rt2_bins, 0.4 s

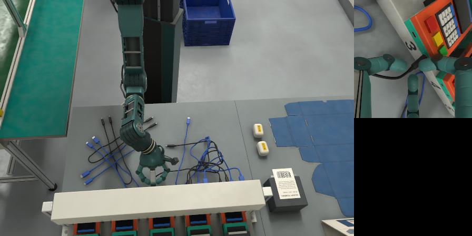R 531 267 44, 57 27 -78, 72 -62 31, 22, tips 0 -19 136, 17 10 137, -17 10 137. Base. Camera 838 427 1086, -50 -15 -85, -35 94 4

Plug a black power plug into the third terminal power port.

0 128 128 128 128 128 128 230 128 132 128 128 128 128 132 125 129 128 128 128
